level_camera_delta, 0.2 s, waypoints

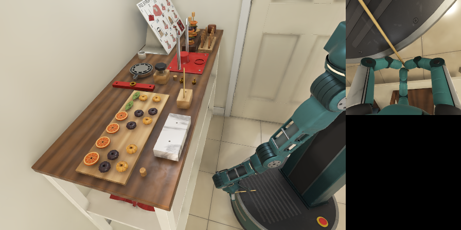R 259 1113 501, 12 99 1, -84 10 -53, 8, tips 0 -13 135, 10 6 135, -11 6 135. Base. Camera 1356, -5 69 73, 100 7 0

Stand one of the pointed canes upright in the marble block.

R500500500500499500502t500499500i501500500m499500500 B500500500
